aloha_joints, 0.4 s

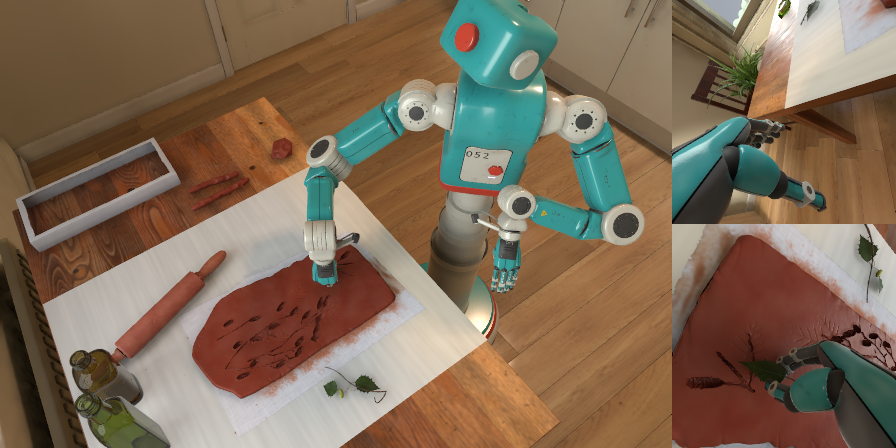R joints 26 55 -19 92 58 -92 -4, 298 -299 32, -54 -17 -82, 79 24 -57, 5, tips 11 25 81, 16 39 83, 5 39 82, -6 28 39, -14 27 35. L joints 41 36 -74 140 7 -105 79, 259 51 58, 0 0 -100, -100 0 0, 63, tips 10 8 81, 14 -69 82, 3 -70 83, -8 -70 80, -19 -69 68. Torso joints 303. Camera 830 -120 965, -57 -17 -80, -20 98 -6
[0.723, 0.624, -1.299, 2.444, 0.129, -1.829, 1.382, 1.00, 0.010, 0.008, 0.081, 0.014, -0.069, 0.082, 0.003, -0.070, 0.083, -0.008, -0.070, 0.080, -0.019, -0.069, 0.068, 0.447, 0.966, -0.330, 1.611, 1.008, -1.612, -0.077, 0.07, 0.011, 0.025, 0.081, 0.016, 0.039, 0.083, 0.005, 0.039, 0.082, -0.006, 0.028, 0.039, -0.014, 0.027, 0.035, 0.303]

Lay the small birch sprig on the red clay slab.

[0.723, 0.624, -1.299, 2.443, 0.129, -1.829, 1.382, 1.00, 0.010, 0.008, 0.081, 0.014, -0.069, 0.082, 0.003, -0.070, 0.083, -0.008, -0.070, 0.080, -0.019, -0.069, 0.068, 0.361, 0.981, -0.243, 1.670, 1.026, -1.459, -0.079, 0.46, 0.010, 0.009, 0.082, 0.016, 0.053, 0.083, 0.005, 0.053, 0.083, -0.006, 0.026, 0.043, -0.014, 0.026, 0.039, 0.303]
